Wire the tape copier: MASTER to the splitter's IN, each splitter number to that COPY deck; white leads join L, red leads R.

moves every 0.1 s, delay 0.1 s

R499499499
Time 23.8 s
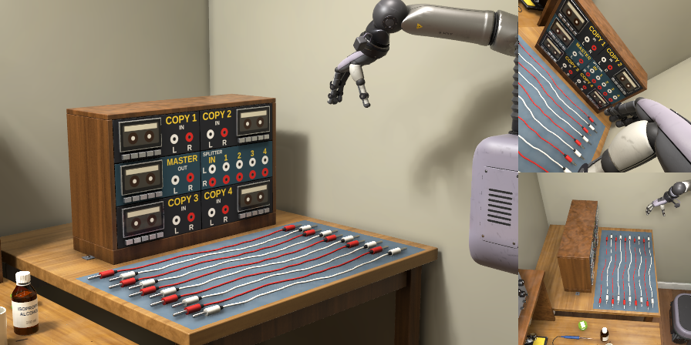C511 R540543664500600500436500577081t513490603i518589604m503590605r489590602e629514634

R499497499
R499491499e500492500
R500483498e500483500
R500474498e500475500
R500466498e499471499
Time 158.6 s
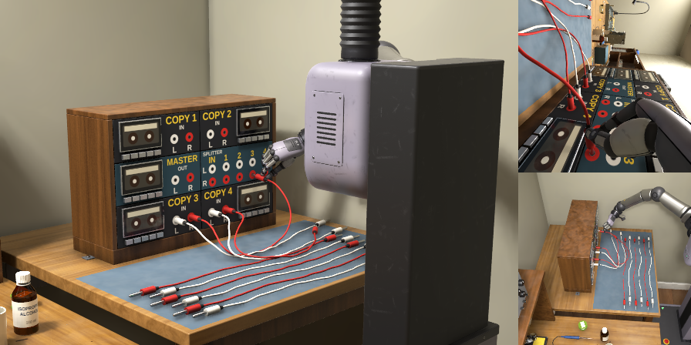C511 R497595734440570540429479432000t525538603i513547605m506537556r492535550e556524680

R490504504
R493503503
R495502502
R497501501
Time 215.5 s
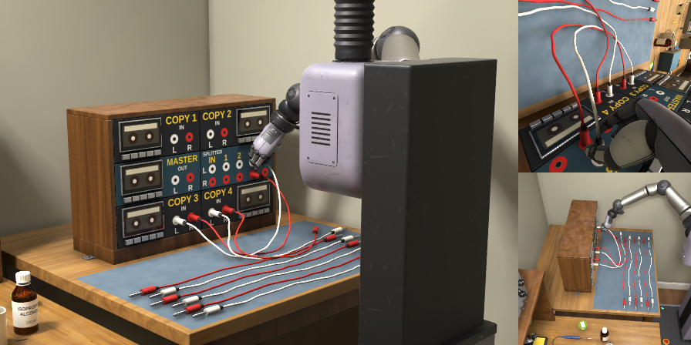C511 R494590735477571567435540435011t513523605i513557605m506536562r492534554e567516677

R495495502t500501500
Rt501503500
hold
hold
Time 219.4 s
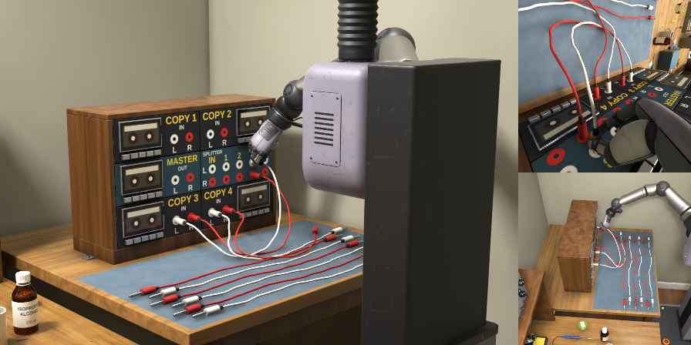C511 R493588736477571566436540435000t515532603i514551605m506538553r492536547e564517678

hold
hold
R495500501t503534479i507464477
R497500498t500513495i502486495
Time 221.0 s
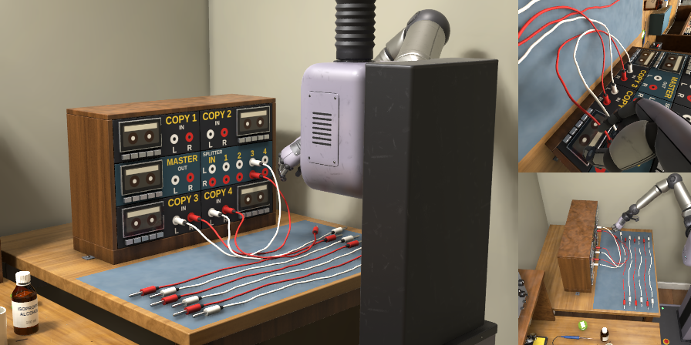C511 R514596724492570571408522467014t513521604i513558605m505536561r492534555e581508670

R529551514498533515500
R524553518498528513500
R516548516499519509500
R510539513
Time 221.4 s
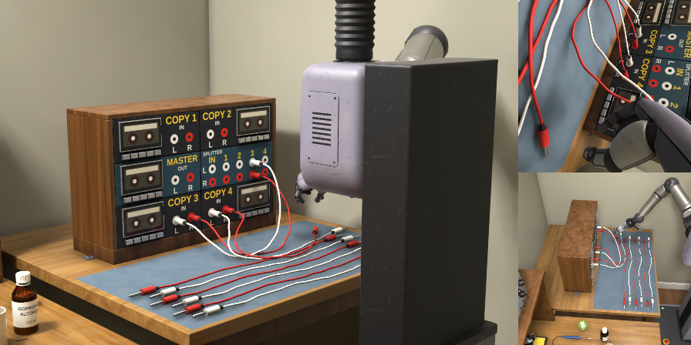C511 R525613727505572569400504503014t513521604i513558605m505536562r492534556e581517674

R505524507
R502512503
hold
hold
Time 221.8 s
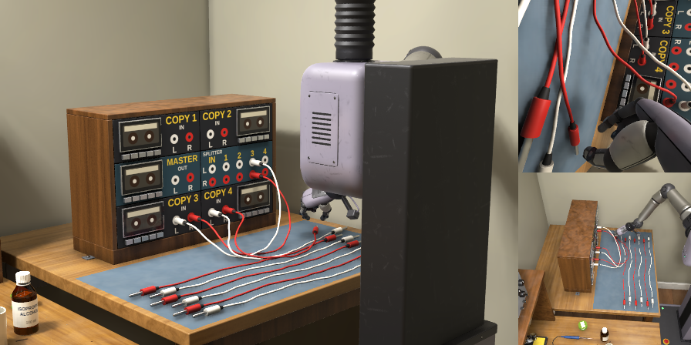C511 R528623731508573568401500512014t513521604i513558605m505537562r492534556e580527676

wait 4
R499499500
hold
hold
R499499499
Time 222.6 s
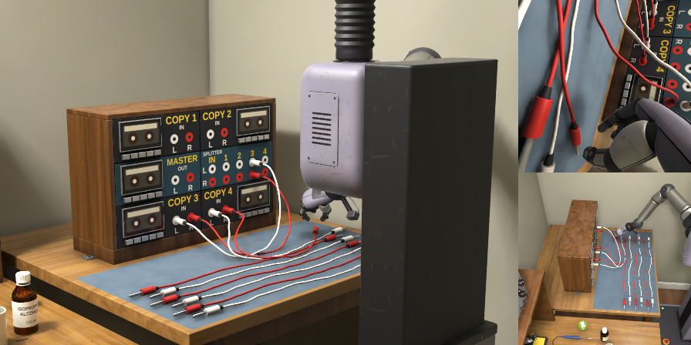C511 R528623731508573568401500512014t513521604i513558605m505537562r492534556e580527677

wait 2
R499509498500501500500
R499518498500502500500
R499524498
R499523499e491517504
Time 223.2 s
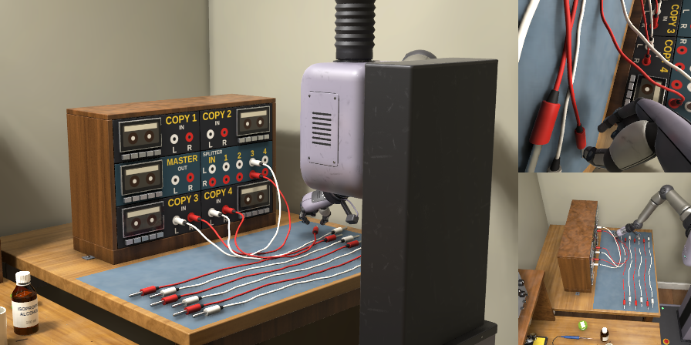C511 R527626731509573568401500513014t513521604i513558605m505537562r492534556e579528677

R500516499500501500500e496513502
hold
hold
hold
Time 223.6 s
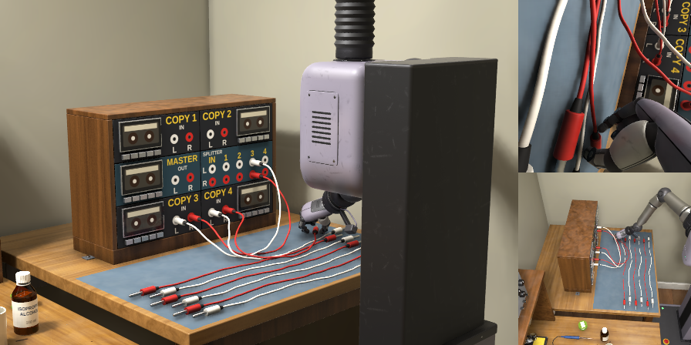C511 R527631731509573568401500514014t512521604i513558605m505537562r492534556e576533678

R500501499
hold
Rt501505500i500496500
hold
Rt501505500
Rt501505500i501495500
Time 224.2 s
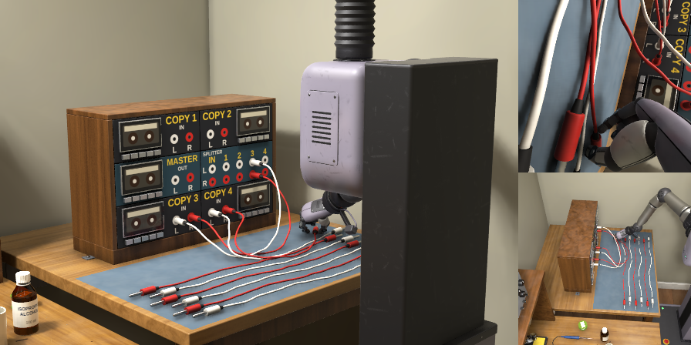C511 R527631731509573568401500514010t512524605i512557605m505537562r492534556e576533678

Rt501505500
Rt501505500i501494500
Rt501505500i501493500
Rt501505500i501493500
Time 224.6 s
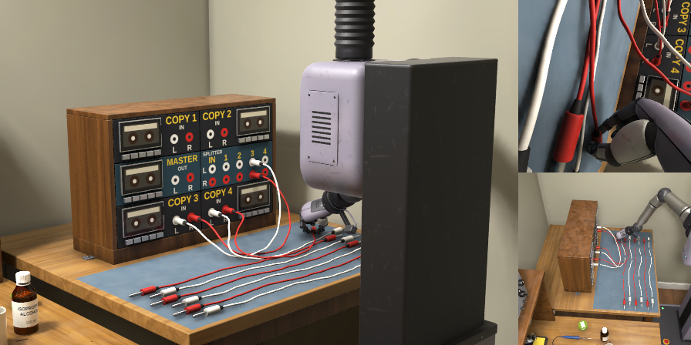C511 R527631731509573568401500514004t512529605i513555606m505537562r492534556e576533678

Rt501501500i501494499
Rt501510496i502486495m500500499r500500499
Rt502520491i504477490m500500497r500500497
Rt504527487i506472486
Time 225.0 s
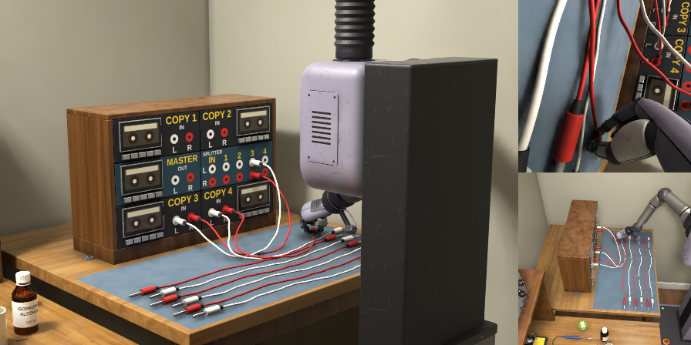C511 R527631731509573568401499514001t512530605i513552606m505537562r492534555e576533678

R501496498m500500497r500500497
R501487497m500500497
R499471495499498499500r500500498
R497454490500496500500t503519492i504480491m500500497r500500498
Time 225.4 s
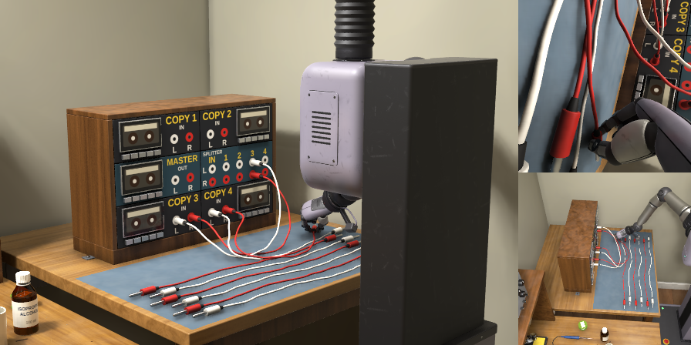C511 R528629731510573568401500514000t512531604i513551606m505537558r492534552e577532678

R494445488500489500500t502512496i502486495r500500498
R491444489500479500500m500500498r500500498
R489448493500470500500t502515494i503484494m500500498r500501498
R488454497500465500500t502518493i503481493m500500498e564544466
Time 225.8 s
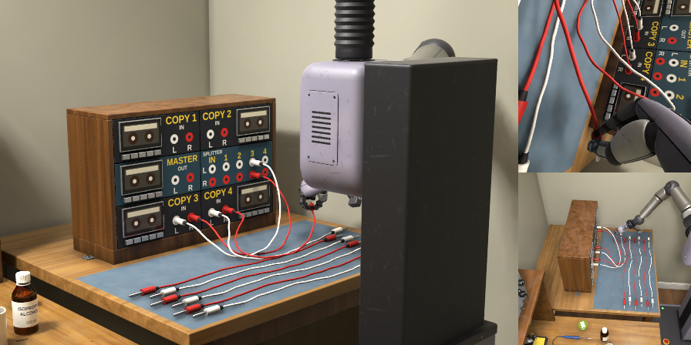C511 R525613728500573568400500500001t513530604i513551606m505537555r492534549e586523674

R489459499500464499500t503521491i504479491r500501499
R488460500500462499500t503523490i505476490m500501498
R486461502500462500500t503525488i505474488r500501499
R481463506500462501500t503526488i505473487
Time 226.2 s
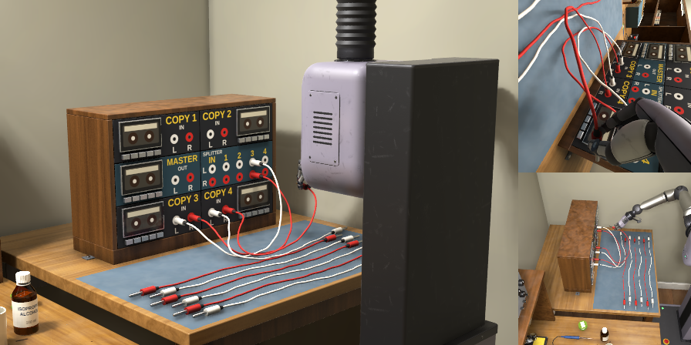C511 R521600728475574563408502462001t513531604i513551606m505538553r492535548e602534665

R475473511500467502500
R471488518500477502500t502519492i503480491r499501499
R470503520500487502500t502512496i502487496
R473511520i498487495
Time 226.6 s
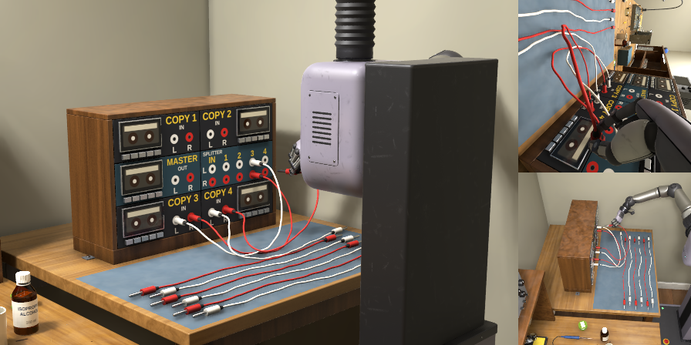C511 R514593732455574551425501434000t511532604i520550606m505538552r491536547e592529672

R481512514t506512496i495487495
R489508508
hold
Ri502487495
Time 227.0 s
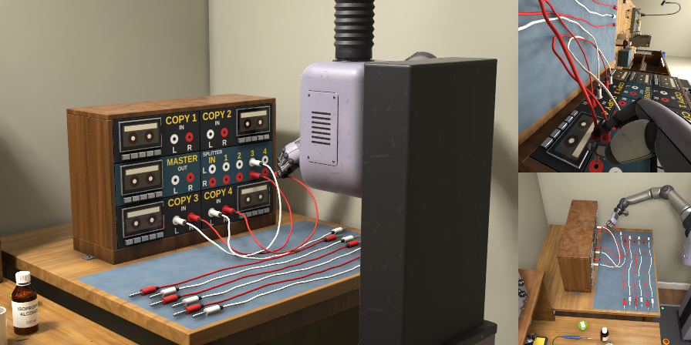C511 R508596737453573549427500431002t514530605i513551606m505538552r491536546e580529677

hold
R500499499
hold
hold
Rt500513495i502487496
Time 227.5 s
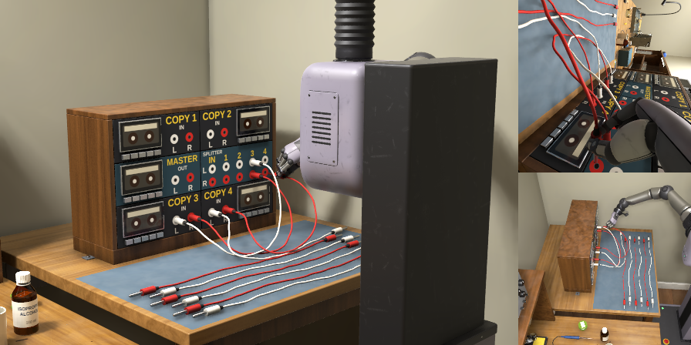C511 R508596737453573550427500432002t515530605i513551606m505538552r491536546e580530677

R501499498
hold
hold
R500499499
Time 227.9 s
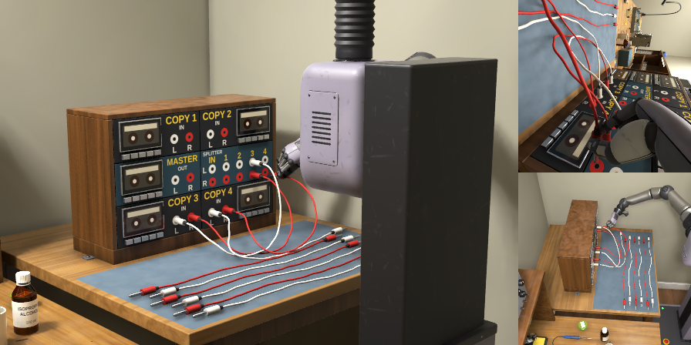C511 R508596737453573550427500432001t514531604i513552606m505538552r491536546e580530677

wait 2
R498499504500495500500
R496498508500492500500
R492498512500492500500
R488498513500494500500
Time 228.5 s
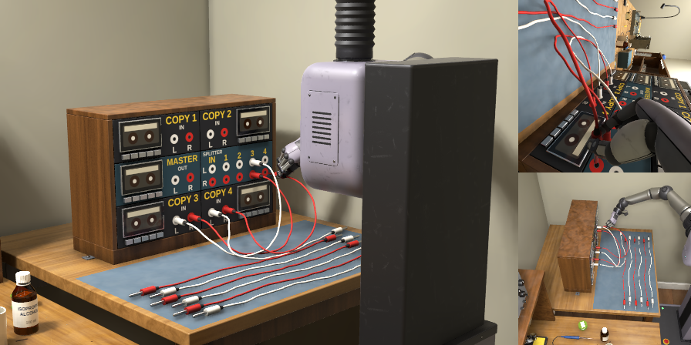C511 R508596738452573548430500429001t514531604i513552606m505538552r491536546e577530678

R486498514t499512496i502486495
R486498513501499500500
R490499509
Rt500515494i503484494
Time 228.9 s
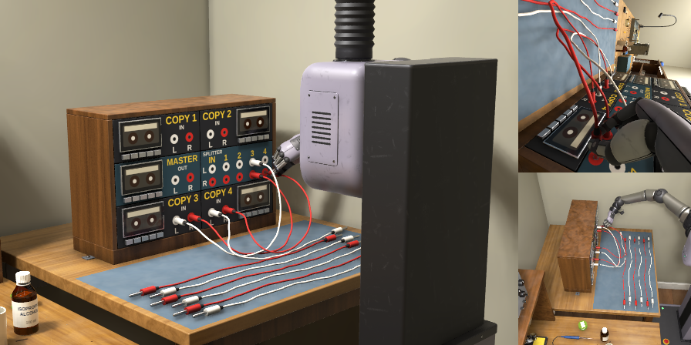C511 R504596742449573545433500425002t514531604i513552606m505538552r491536546e569533680

Rt500518493i503481493
Rt500520491i504479491
Rt500522490i505476489
Rt500524489i505474488
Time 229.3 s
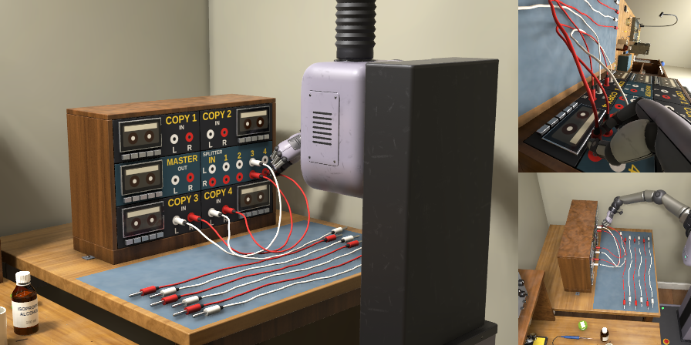C511 R503596743449573545433500425001t514531604i513551606m505538552r491536546e567534680

Rt503535478i509463476m500500501r500500501
Rt505542469i511457466
R496499503t505543468i511457465
R493499506
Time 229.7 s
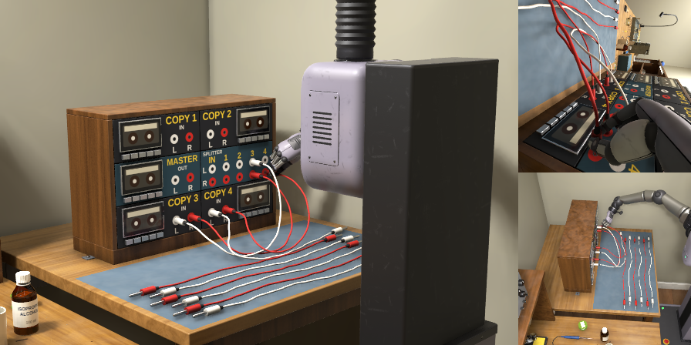C511 R503596743449573545433500425000t515533604i513552606m505538553r491536547e567534680

R490499509t504540470i511454464
R486499510t504538472i512453463m500500499
R485499510
Rt504537471i511452465
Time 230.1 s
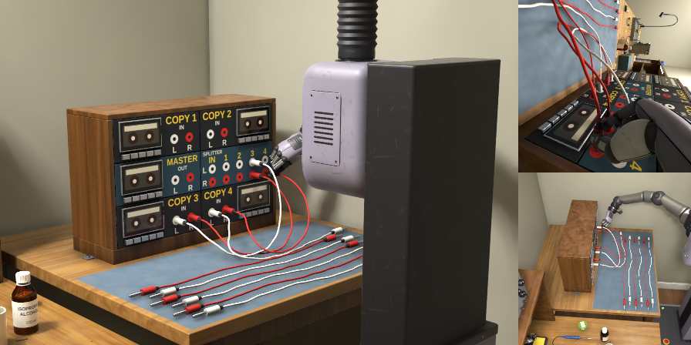C511 R503596744449573545434500425000t516537602i513556605m505538553r491537547e563535681

R488500506500501500500
hold
hold
hold
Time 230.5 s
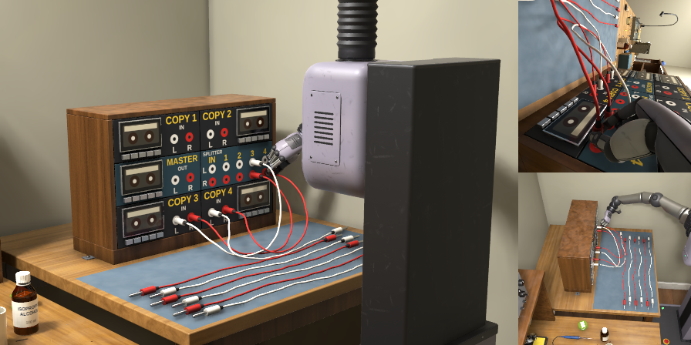C511 R502596746449573545434500425000t518538602i513556605m505538552r491537547e561537681

hold
R494500500t501530480i508460478
R496500497t500511495i502485496
R497500497t500499500i500501500
R498500496t500499499i500503500
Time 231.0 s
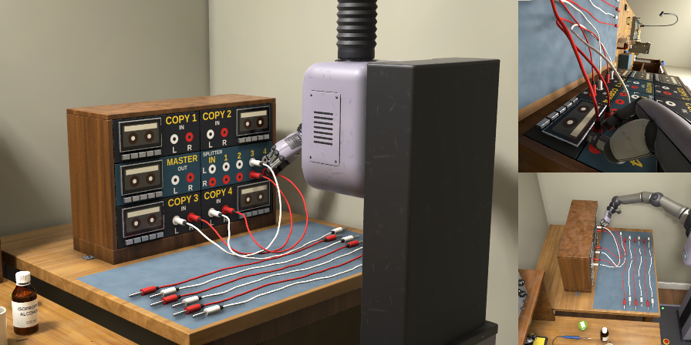C511 R501596746449573545434500425000t519535603i513555605m505538552r491537547e561536681

R502500492i500504500
R507500486t499502499i500502500
R511500482i500499500
R512499481t500505499i500496500
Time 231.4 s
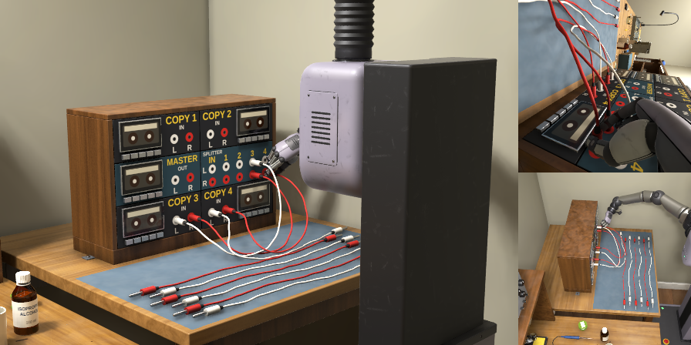C511 R502597744450573546433500426005t518531603i513558605m505538552r491537547e565534681

R508499485i500496500
Rt500505498
R501499496
Rt500499499m500500502r500499502
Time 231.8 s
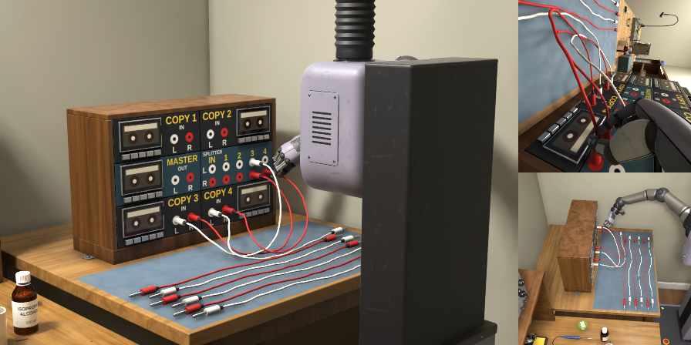C511 R505597740450573546433500426000t517533603i513555605m505538552r491537547e572532679

Rt498495500m500497503r500499504
Rt497493501m500499506r500499504
Rt496493501m500500503r501499504
Rt496500502i500495500m500501507r501498505
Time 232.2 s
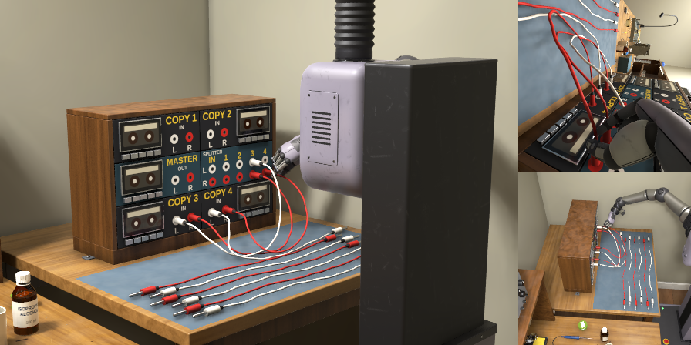C511 R505597739450573546433500426005t515528603i513554605m505536557r491535551e572532679

Rt498501501
R500498499t500503501i501495500
R500498499t501505500i501495500
Rt500505500i500495500
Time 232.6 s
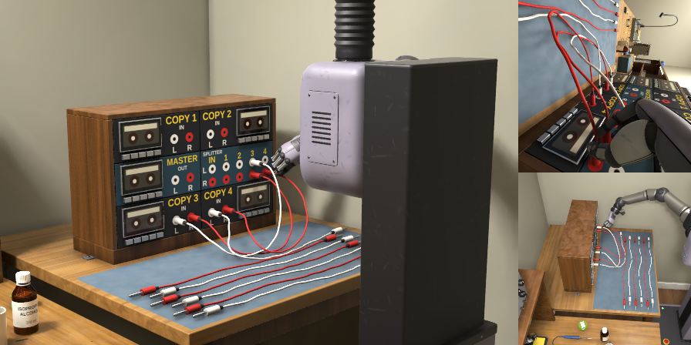C511 R505596740450573546433500426002t513528605i513549606m505537562r492533556e572532679

Rt500505500i500495500
Rt499500500i501494500
Rt500504499
Rt501511497i502490497m500500498r500501498
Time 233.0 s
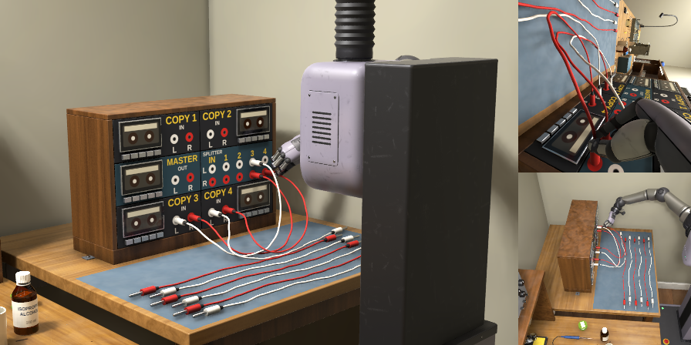C511 R505596739450573546433500426000t513530605i514545606m505537562r492533556e572531679

Rm500500497r500500497
hold
Ri501491497m500500497r500500498
Rt500511497r500500498
Rm500500497r500500498
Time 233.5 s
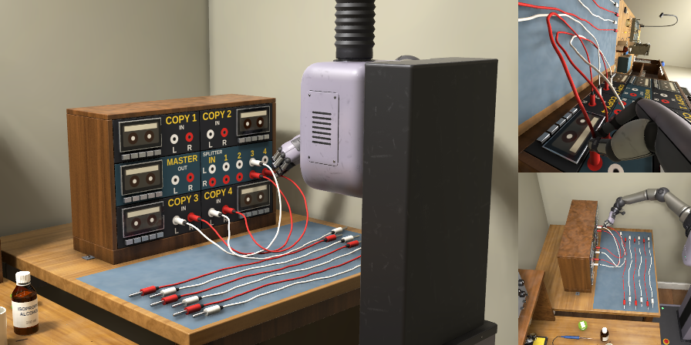C511 R505596740450573546433500426000t513532605i515544606m505537559r492534552e572531679

R497499501r500500498
R494499505m500500498r500501498
R490500508
R487500511
R487500512
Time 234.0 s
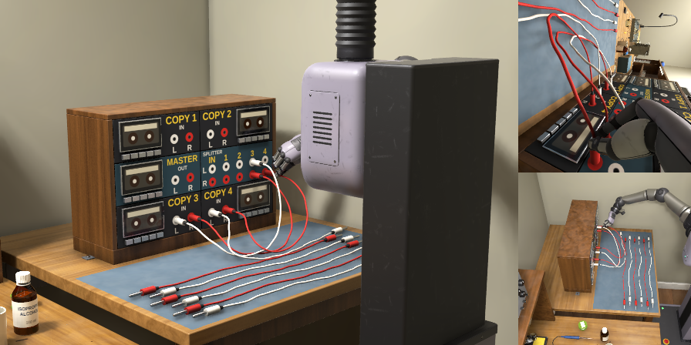C511 R505596740450574545433500426000t513532605i515544606m505537556r492534550e571532680

R489500509m500500501r500500501
hold
Rt499511496i501489496
Rt497513495i501487495
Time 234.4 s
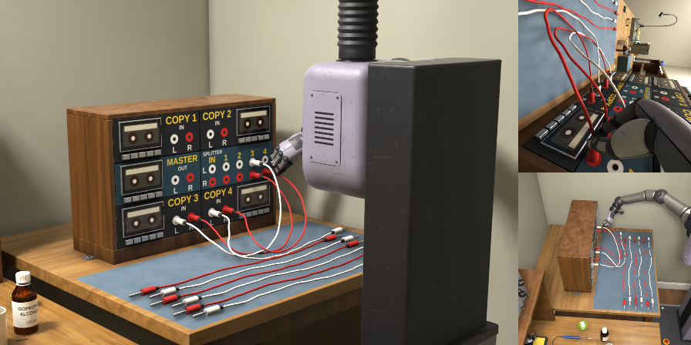C511 R504596741450574545433500426000t516532606i515545606m505537556r492535550e567533680

Rt497514495i501485495
Rt497516495i502484494
Rt498517494i503483493m500500499r500501499
hold
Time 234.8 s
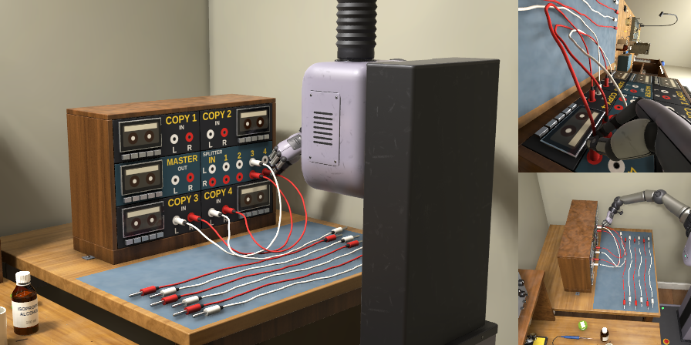C511 R503596742450574545433500426000t516531606i513546606m505537557r492535550e567533680

R497501501t498512496i502488496m500500501r499500500
R500501498t496500498i499500498m500500504r500499503
R501501497t495491499i498510499m500500505r500498506
R502500497t496489499i498512499m500500505r500499505
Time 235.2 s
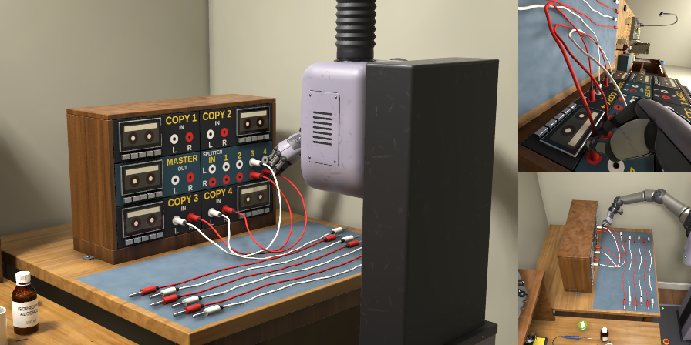C511 R503596742449573546433500426000t516530605i515547606m505537559r492534552e567533680

R507492492t497489499i498512499
R514484487500501500500t499494500i499505500
R524483481500510500500t499499500
R530489478500521500500t500501500
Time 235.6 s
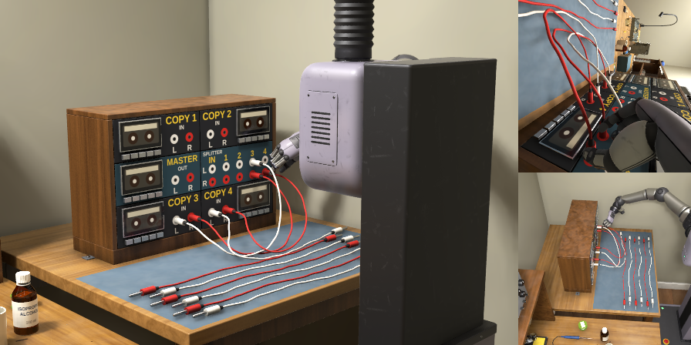C511 R505594740450573546433500426016t513519604i513559605m505537562r491534555e572531679

R531501479500531500500i500499500
R527511481500536501500
R523518485500539501500
R520521487500540501500
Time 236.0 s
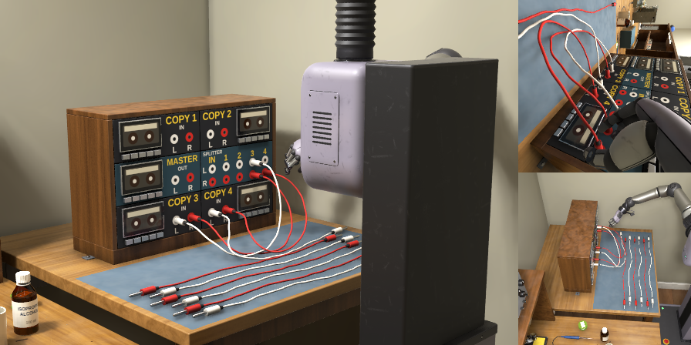C511 R516594735468574560412501452014t512520604i513558605m505537562r491534555e591528672

R520521489500541501500
R522521490501542501500e491473500
R525521492501542500500e484476504
R526522492500543500500e479484508
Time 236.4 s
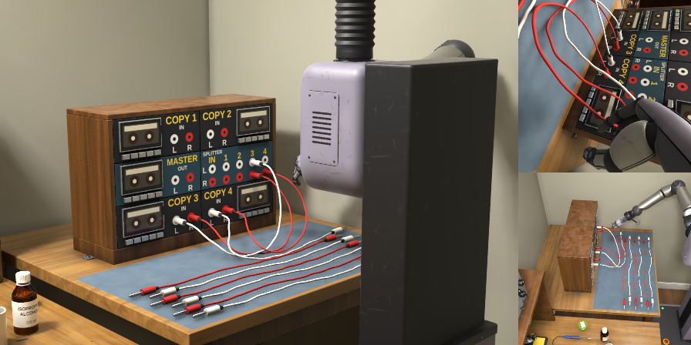C511 R523601732496573568400499494014t512520604i513558605m505537562r491534555e595523669

R527524493500542499500e476493511
R526525493500542499500e475501513
R525530495500540499500e473511515
R525535498500537499500e472519516
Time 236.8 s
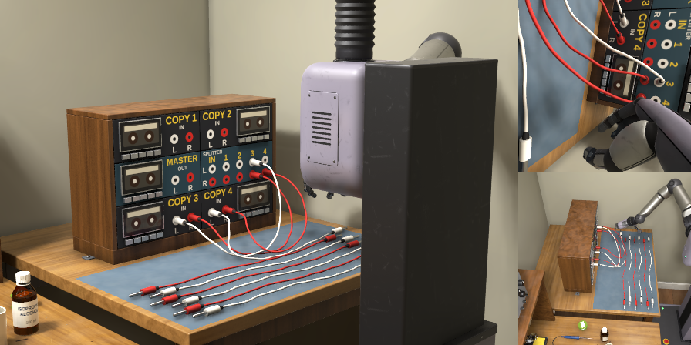C511 R532609730526574562408500539014t512520604i513558605m505537562r491534555e588519672

R520538501500527499500
R514535503
R508525503
R503513501501502500500
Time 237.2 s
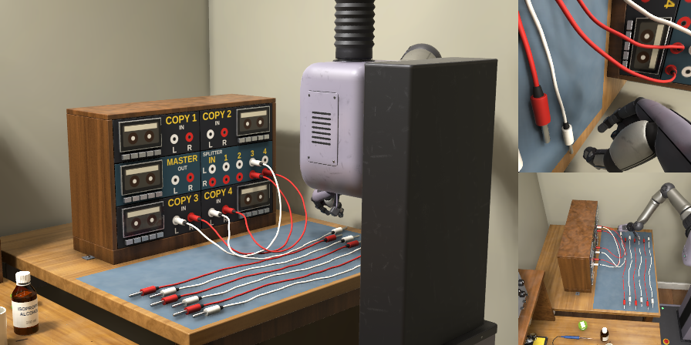C511 R539621730544573552423500564014t512520604i513558605m505537562r491534555e580525676

R501504500
hold
hold
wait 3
R499499500
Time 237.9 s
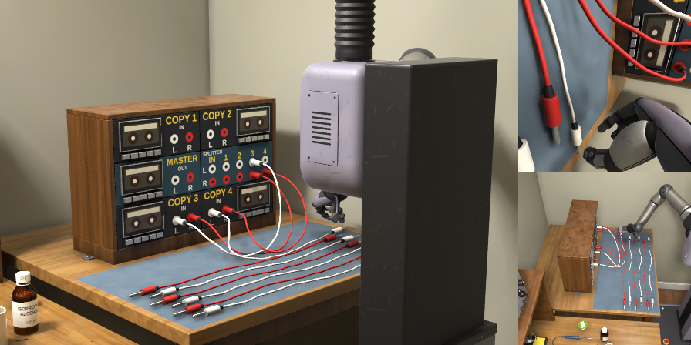C511 R540623730544573552424500565014t512520604i513558605m505537562r491534555e578527677

hold
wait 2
R500505500
R500512501500501500500
R499517501
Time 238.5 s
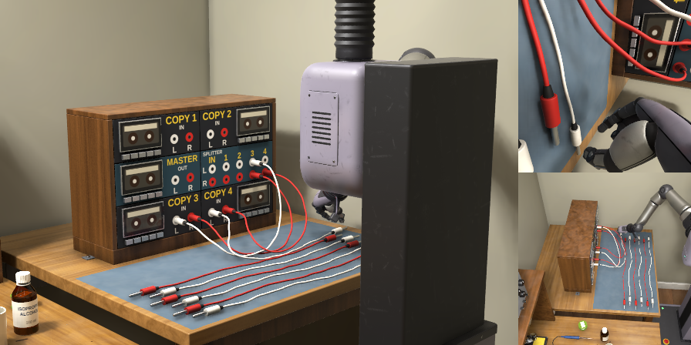C511 R540623730544573552424500565014t512520604i513558605m505537562r491534555e577528678

R499519501
R499517500500501500500
R500515499
hold
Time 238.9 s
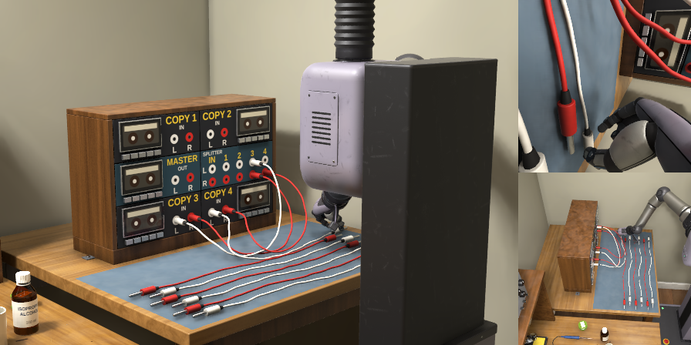C511 R540629731545573552424500565014t512520604i513558605m505537562r491534555e573531679

R500505499
hold
hold
hold
